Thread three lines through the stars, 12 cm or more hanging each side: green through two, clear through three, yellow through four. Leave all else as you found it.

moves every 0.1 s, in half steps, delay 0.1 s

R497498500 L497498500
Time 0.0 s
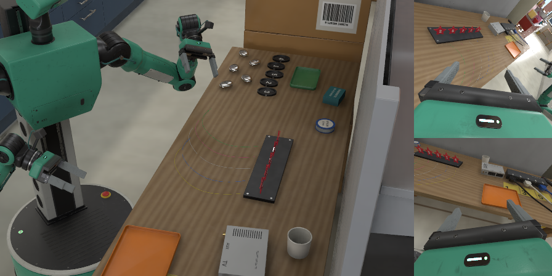C535 R408755556589541481495466406110e305806584 L496739684522549416418462457110e474791777

R497494500 L497492500
R498480501e500482500 L498480501e500482500
R498464501e500466503 L497464503e497466500
R497450503e500454500 L497450503e500452500
R496446501e503452495 L496444501e508446501
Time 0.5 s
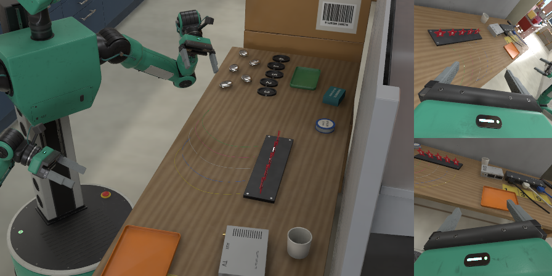C535 R408748556589541481495466406110e305800584 L496732684522549416418462457110e474784777

R497448500e505452493 L497446500e508448501
R497454500e502456499 L497454500e503456500
R498458501e500458500 L498458501e500458500
R498462501e498462504 L498462501e496462501
R497476500e495472509 L497474500e489476499
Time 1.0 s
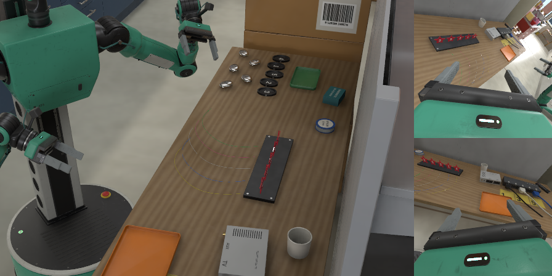C535 R408736556589541481495466406110e305788583 L496720684522549416418462457110e475772777

L496490501e492490499
hold
R498498501
hold
hold
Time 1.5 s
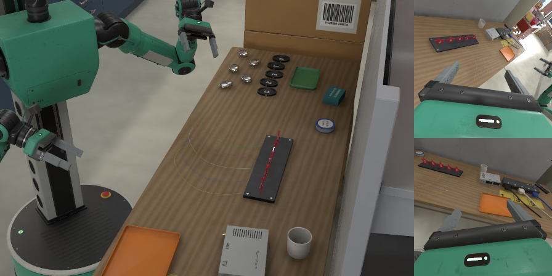C535 R408735556589541481495466406110e305786584 L496719684522549416418462457110e474771777

L497496500
L497498497
L499500493500500503500
L500502487501500504500e511498488
L502506480504500507500e517498483
L502508475503500510500e519496479
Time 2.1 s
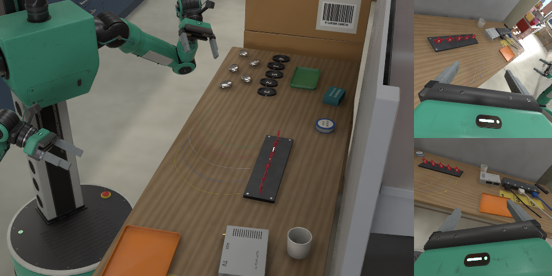C535 R408735556589541481495466406110e305786584 L496720682521550416419460457110e476771775

L503510469503502510500e520494478
L502512465505502512500e524492475
L502516459506500513500e528490471
L501518455509498514500e531486469
L501520452510498515500e533482467
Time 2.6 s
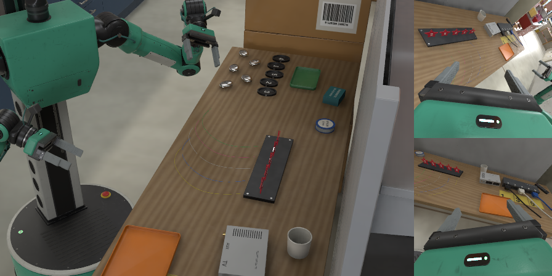C535 R408735556589541481495466406110e305786584 L497724672514556418424453455110e482769768

L502520449512496514500e533480465
L502524446514496514500e536478462
L500528448516494513500e534474463
L502532449517492511500e533472465
L503534451519490510500e533470465
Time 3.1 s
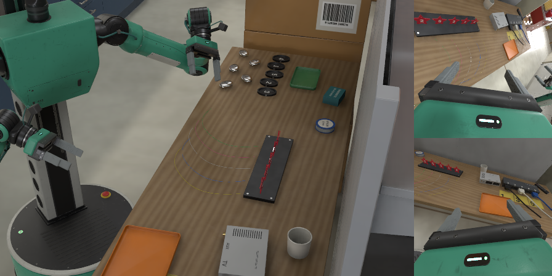C535 R408735556589541480495466406110e305786584 L498731658509568427432450445110e491762758

L506534454521488509500e533466465
L507538458522486508500e531464466
L510540463522484505500e530462470
L514540470521482503500e526460475
L518540477521480500500e524460475
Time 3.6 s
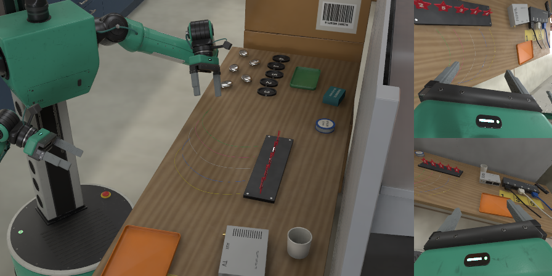C535 R408735556589541480495466406110e305786584 L501742646512582444443459428110e499752750

L521540485523480499500e522460479
L524540491522478498500e520458480
L527536498519478495500e517460486
L531534503519476492500e517460489
L533532509518476493500e514464491
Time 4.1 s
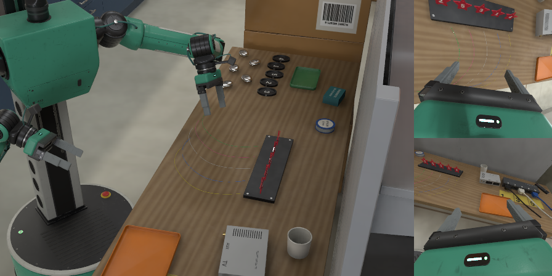C535 R408735556589541481495466406110e305786584 L508753642523591465459476412110e505741746

L533530511518478493500e512468493
L533526517516480492500e509472492
L531520518514480491500e508474494
L528518518511482491500e506476498
L525514518509484492500e505478496
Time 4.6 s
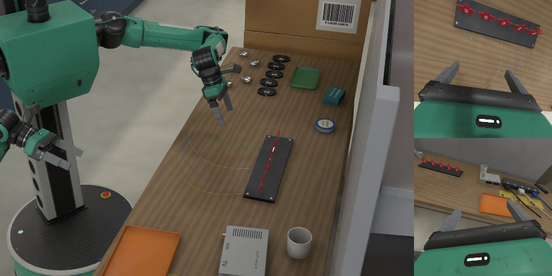C535 R408735556589541481495466406110e305786584 L517761646535592484476492403110e507733745

L523510518508486494500e503486497
L520508515506488495500e503488497
L513506513506492495500e503490497
L508502509503494495500e502494496
Le502496499
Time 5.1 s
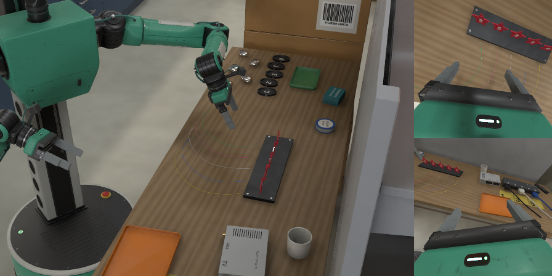C535 R408735556589541481495466406110e305786584 L523764650541591494486500401110e507729745

L498498501
hold
hold
L498498501
hold
L497496503
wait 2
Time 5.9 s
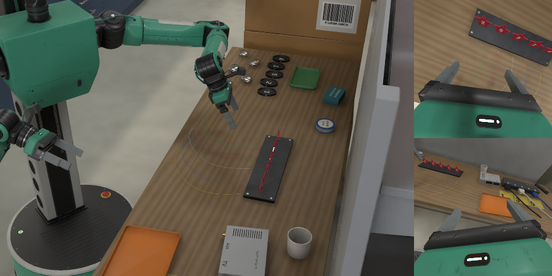C535 R408735556589541481495466406110e305786584 L523764650542591495487500401110e508729746

hold
R510500497504504502500 L500502500501500502475
R525502492509506505500 L503506500501500502460
R545504486516512510500 L509514498500500503460
R563506479522516513500 L513520497499500506460
R574508477523520515500 L513526497499500506476
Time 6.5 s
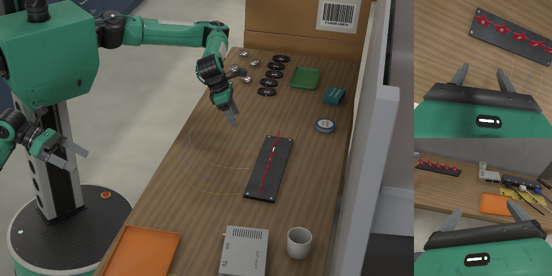C535 R416736554585547479490474404110e316783580 L525767650540591495488500401051e507729745

R579508476524522516500e598464483 L515528496499500506500
R579508476527520517500e600460489 L513532497501500507500
R580508477527520517500e599454490 L513536497501500510500
R579508476527522517500e594450494 L510544499503500513500
R580506477527522517500e579436486 L507546499502500514500
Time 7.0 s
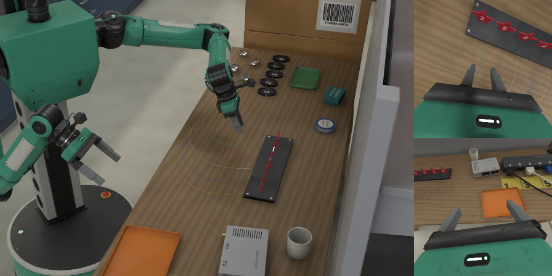C535 R438739547572565477474495403110e341772577 L529776649533594496487500401036e507732744

R580506477527522517500e569426479 L504542499500500513500
R577506477527522517500e566418479 L502532499501500510500
R577508477527520517500e567414486 L499518498
R577506477527520517500 L497506500
R574506480526520515500 L498500501500500500500
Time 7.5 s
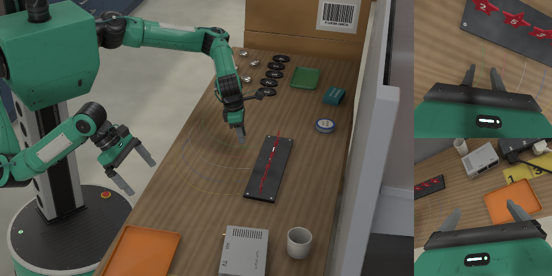C535 R460742540556581483455513412110e360750574 L530785648524597497488500401036e507734743

R567504483522520513500
R549502487516514510500
R532500491511510507500 L496496501
R512500495
R502498499
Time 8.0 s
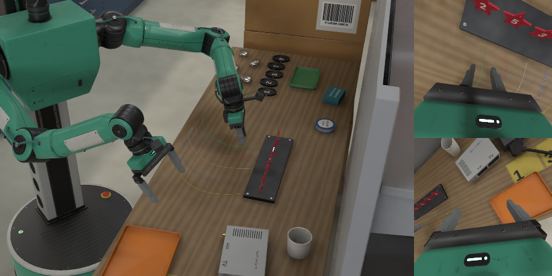C535 R475743536545589490442520421110e373735578 L530786648524597497488500401036e507734743

R497498500502500499500
hold
hold
hold
R496498501
R493498501
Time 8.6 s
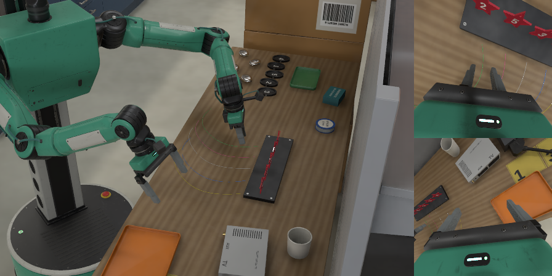C535 R475743536545589491442521421110e374735578 L530786649524597497488500401036e507734743

R493496501 L496496498
hold
hold
hold
L496504501501500504488
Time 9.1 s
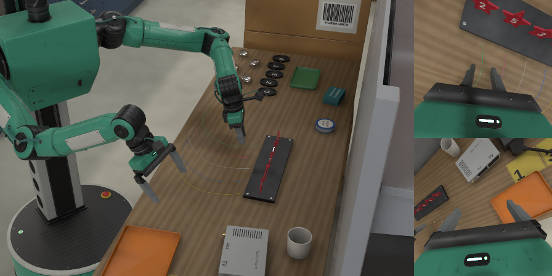C535 R474743536545589491442521421110e373735578 L530785648524597497488500401036e507734743

L496512501502500512480
L494522499503498519500
L493528498502498522497
L494528499501500517500
L494522499501500510500
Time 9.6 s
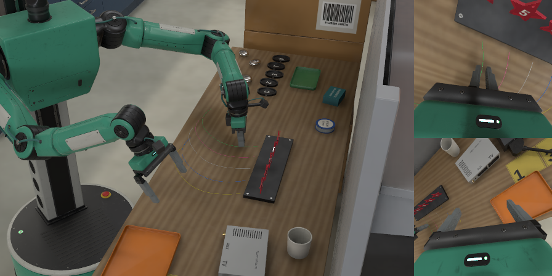C535 R474743536545589491442521421110e373735578 L529792648509600499488500401013e507737741

L496514501
L497508500
hold
L498508501
hold
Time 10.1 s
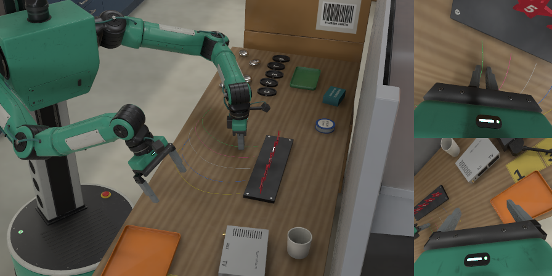C535 R474743536545589491442521421110e373735578 L529793648507600499488500401013e507737740

hold
L498506501
L498502501500500500487
hold
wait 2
L496500501
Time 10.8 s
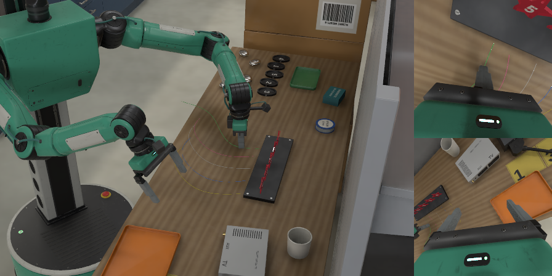C535 R474743536545589491442521421110e373735578 L529793648507600499488500401000e507737740

L497492500499502496500
L497478500498506491500
L498458501497512487500
L500444503496516483500
L512448508496516480500
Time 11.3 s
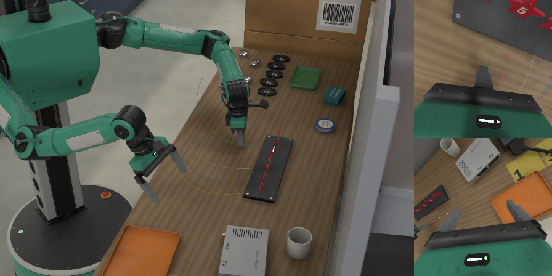C535 R474743536545589491442521421110e373735578 L529788648514599497482500402000e507735743

R496498501 L530464517496514483500
L547482526497512487500
L558492529497510487500
L549498524498508488500
L533498517499506493500
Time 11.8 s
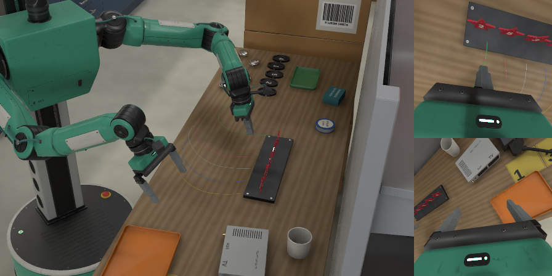C535 R474743536545589491442521421110e373735578 L541781653527596492471500404000e506731750

L518496509499504496500
L507496502
hold
hold
hold
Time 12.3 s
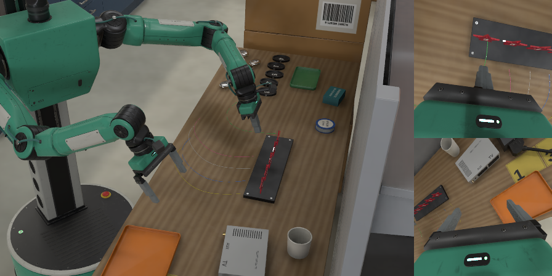C535 R474743536545589491442521421110e373735578 L544782655529595490468500405000e506730751

L498498501
L501498502
L504498502
L504496502
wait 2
L498498501
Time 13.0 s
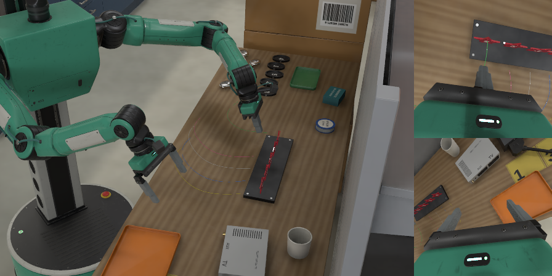C535 R474743536545589491442521421110e373735578 L546782655529595490468500405000e506730751

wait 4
L498496501
L500496500
L502496499
L503498497
L506498498
L512496495
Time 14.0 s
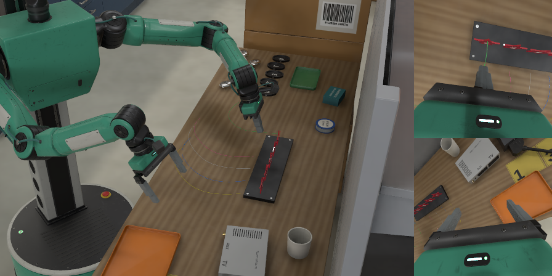C535 R474743536545589491442521421110e373735578 L547782655529595490468500405000e506731751

L519492495
L525492492
L531492490
L531490490
L525490492
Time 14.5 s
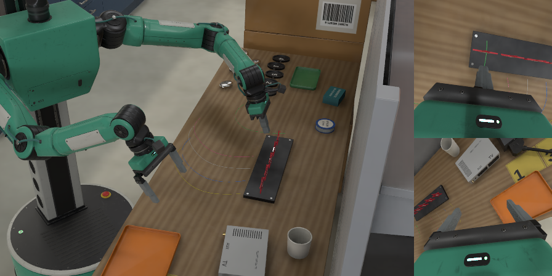C535 R474743536545589491442521421110e373735578 L554781653529595491468500405000e507731746

L512494495
L504496499
hold
hold
hold
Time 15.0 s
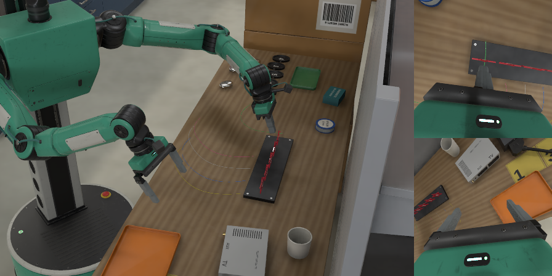C535 R474743536545589491442521421110e373735578 L557780652529595490468500405000e507732745

L497496500500500500524
hold
hold
L496498501
L500496500499500498508
L507492499498498494500
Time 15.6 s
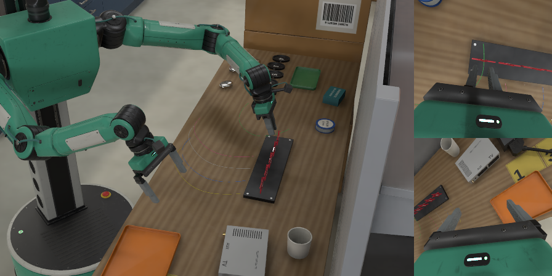C535 R474743536545589491442521421110e373735578 L557780651529595490468500405032e507732745

L517488496497496490500
L528490490496496485500
L534492490496496483494
L531496490496496483500
L523498494497498487500
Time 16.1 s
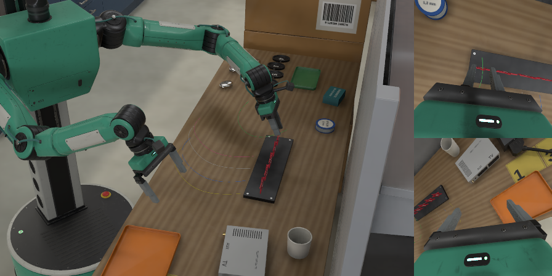C535 R474743536545589491442521421110e373735578 L564778650540591488471500404026e507732743

L513500497498498491500
L504500499
hold
hold
hold
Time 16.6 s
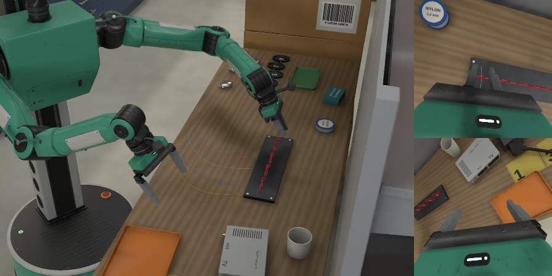C535 R474743536545589491442521421110e373735578 L567779649545588488473500404026e507733743

hold
L498500504499500498488
L501500504499500498474
L501500504500500500500
hold
hold
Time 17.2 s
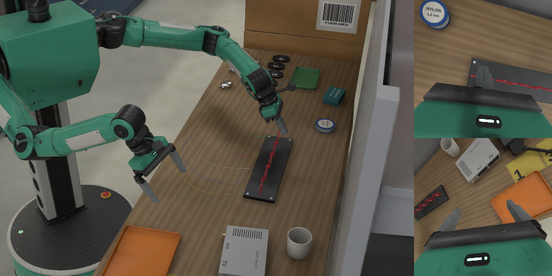C535 R474743536545589491442521421110e373735578 L568779649545588487473500404000e507733743

L497496500
L502494499
L509494498500498500500
L522492498497494500500
L536492496496488501500
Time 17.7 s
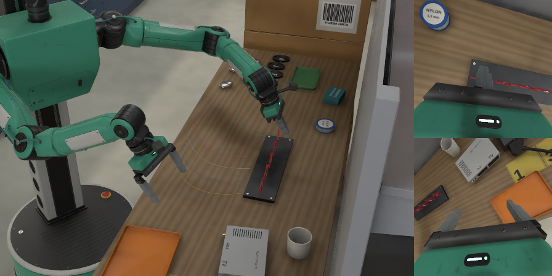C535 R474743536545589491442521421110e373735578 L570779649545588488474500403000e507733742

L549492496491478502500
L557494497488470502500
L562500500488468502500
L560508500488466502500
L559514502487464500500
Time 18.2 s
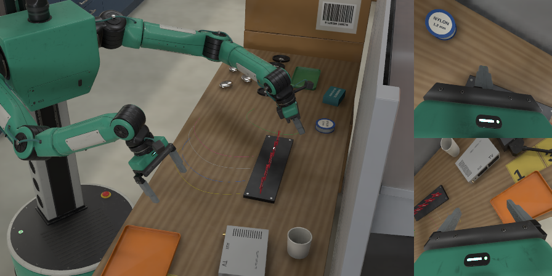C535 R474743536545589490442521421110e373735578 L586779648545589491500490400000e508735731

L558520507487466500500
L556524508488468502500
L550526507488470502500
L536520506492478499500
L524512506494486499500
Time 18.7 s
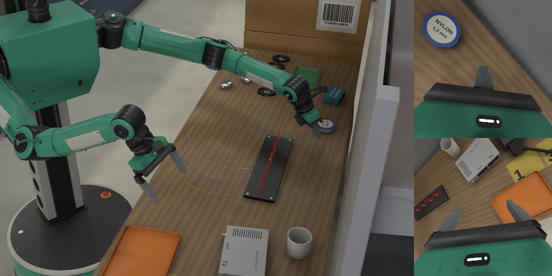C535 R474743536545589491442521421110e373735578 L600786649546589495527481406000e508736718

L510504502497492500500
hold
hold
L497496503
hold
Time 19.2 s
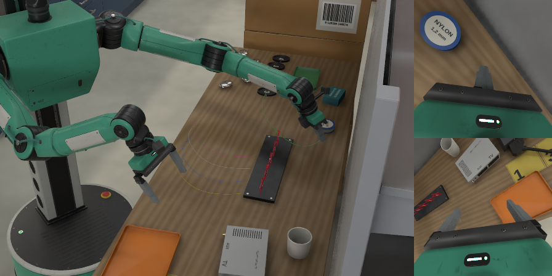C535 R474743536545589491442521421110e373735578 L602787649546589495531479407000e508736716

hold
hold
hold
hold
hold
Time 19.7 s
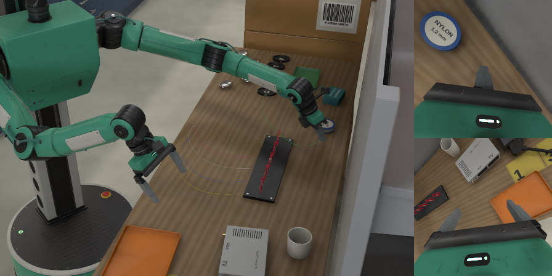C535 R474743536545589491442521421110e373735578 L602787649546589495531479407000e508736716

hold
L496496501500500500527
hold
hold
L497496503
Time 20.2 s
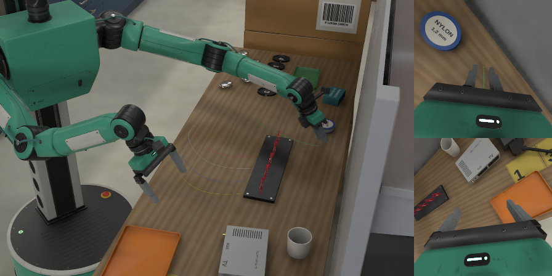C535 R474743536545589491442521421110e373735578 L602787649546589495531480407027e508736716

L497494503500500500506
L494484502500502500500
L488470502502504499503
L481448503503508500500
L474430501504512502500
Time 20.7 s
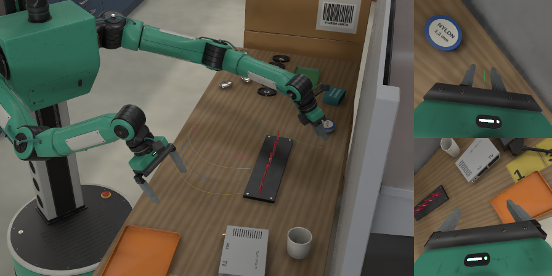C535 R474743536545589491442521421110e373735578 L600781650545589495528481406036e508734719

L458430491504514502500
L440444478507514502500
L422466463507514502500
L406480451505516503500
L401490447507516505500e499500496
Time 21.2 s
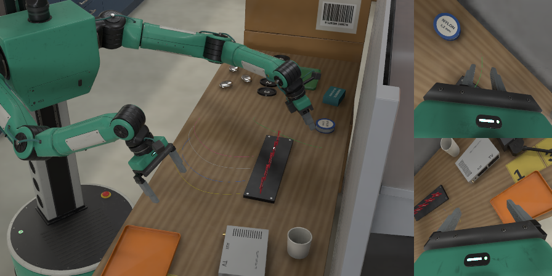C535 R474743536545589491442521421110e373735578 L584769643543590494515486402036e509732725

L398492447508516504500
L398492447507514502500
L400492446505514503500
L400494446507516505500
L400500448507516505500
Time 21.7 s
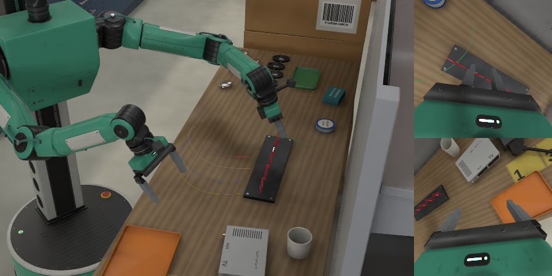C535 R474743536545589491442521421110e373735578 L557768629540591494501492400036e509733721

L400516458505516503500
L402530467505516503500
L403544474508516504500
L405550477508514504500
L414552481506514508500
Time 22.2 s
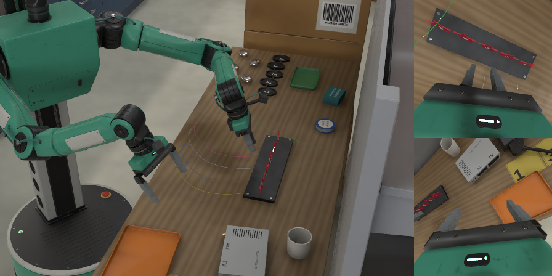C535 R474743536545589491442521421110e373735578 L532777620537593494487498401036e507738716

L427548488505510512500
L448538494504506515500
L469526500504504517500
L486514502503502513500
L493506501
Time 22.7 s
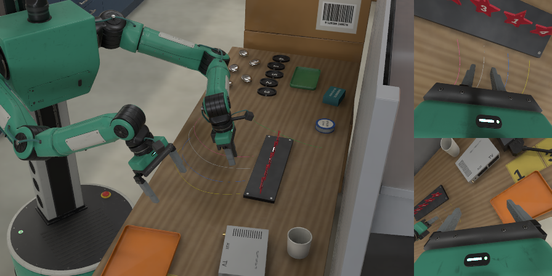C535 R474743536545589491442521421110e373735578 L520786618525597496481500402036e506742714

L496500501500500503500
hold
hold
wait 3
L499498498
hold
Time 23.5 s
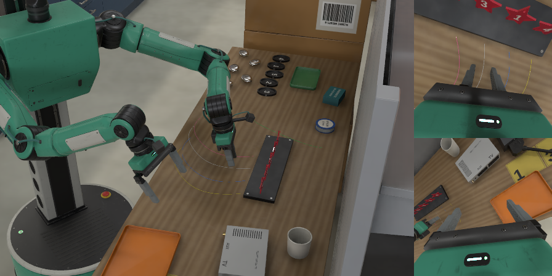C535 R474743536545589491442521421110e373735578 L520787618523597496481500402036e506743714

hold
hold
L496502501501500504488
L494508499502500512480
L493514498503500519500
L493518498504500520497
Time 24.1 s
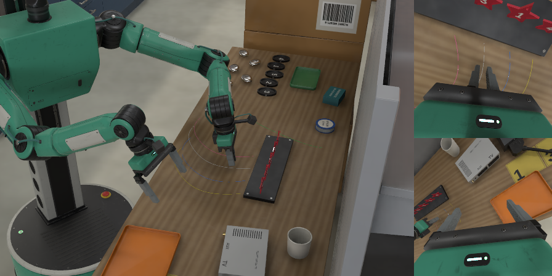C535 R474743536545589491442521421110e373735578 L520789618516599497481500402016e505744713

L494520499503500516500
L494518499502500512500
L496512501
L497506500
L498502501
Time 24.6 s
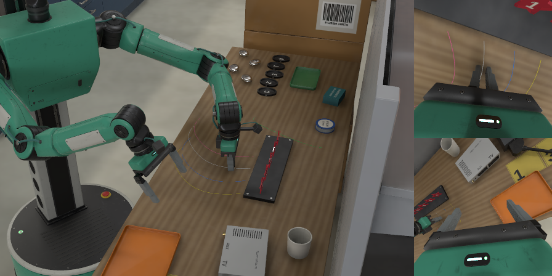C535 R474743536545589491442521421110e373735578 L519793618507600499481500402013e504745711

hold
hold
L497502500500500500487
hold
hold
hold
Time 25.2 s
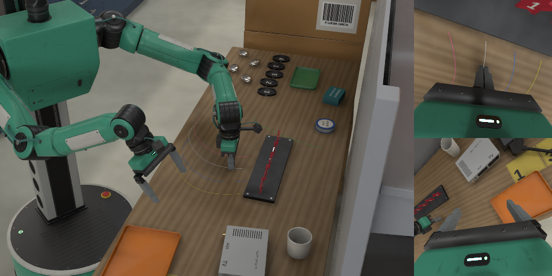C535 R474743537545589491442521421110e373735578 L519793618506600499481500402000e504745712

L497496500500502497500
L497486500498504494500
L496470501497506490500
L494450502494508484500
L504446505495510481500
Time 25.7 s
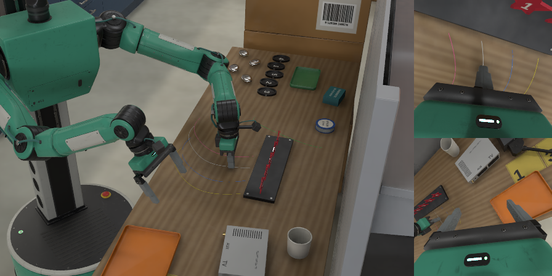C535 R474743536545589491442521421110e373735578 L519789618512599497478500402000e505743713

L519454507496510483500
L537472513497510484500
L552486519497508484500
L555494519497506487500
L546498514498506491500
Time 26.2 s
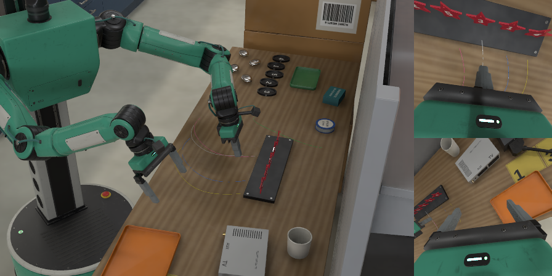C535 R474743536545589491442521421110e373735578 L528781621526596492470500405000e507739719

L528498508
L510498502
L502496499499500498500
hold
hold
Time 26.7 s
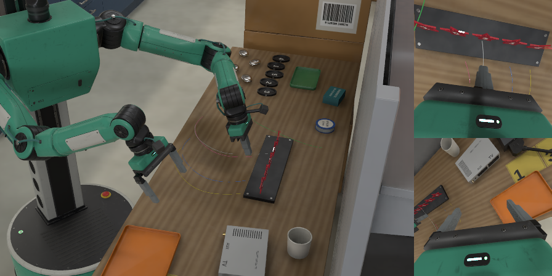C535 R474743536545589491442521421110e373735578 L534781622529595490467500405000e507739720

hold
hold
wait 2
L499498498
L501498494
L501498492
